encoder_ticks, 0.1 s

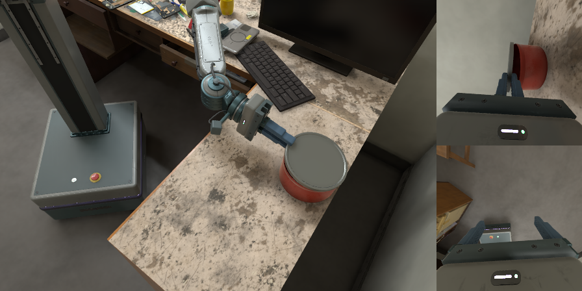R joints 46 0 66 0 -112 0, 725 -240 139, 0 0 -100, 0 -100 0, 110. L joints -14 46 92 -43 -46 9, 516 691 91, 70 70 -16, -11 -12 -99, 9. Torso joints 760. Camera 886 473 642, -57 9 -82, 15 99 1
2577,2049,2796,2048,772,2047,110,1888,2577,3091,1555,1530,2152,9,760

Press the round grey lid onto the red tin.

2577,2049,2796,2048,772,2047,110,1885,2580,3095,1560,1527,2150,19,760
